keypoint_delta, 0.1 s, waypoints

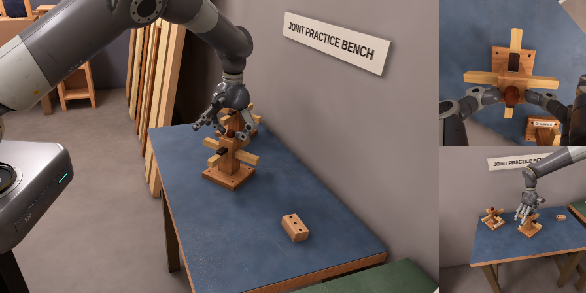R 43 477 906, 0 100 0, -82 0 57, 37, tips 0 -31 157, 30 115 165, 0 29 160, -30 111 167. Camera 631, 1 50 87, 100 -2 0

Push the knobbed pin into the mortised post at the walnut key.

R499499499506501500498501505t500498500i500508493m500502500r500511492
